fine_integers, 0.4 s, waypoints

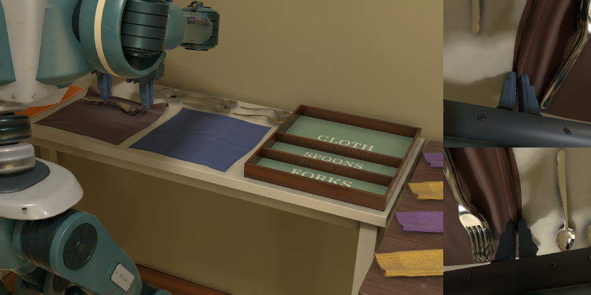R 503 62 14, 0 -1 -100, 100 2 0, 6. L 504 193 14, 0 0 -100, -100 -2 0, 7. Base. Camera -829 -823 719, 79 40 -46, 45 -89 1
50343,6196,1355,21898,22414,-42,639,50412,19317,1355,22395,-22013,-37,655,0,0,0

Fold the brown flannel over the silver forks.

49986,6158,2229,21771,22276,173,558,50123,19343,2209,22487,-22111,255,578,-4,0,0
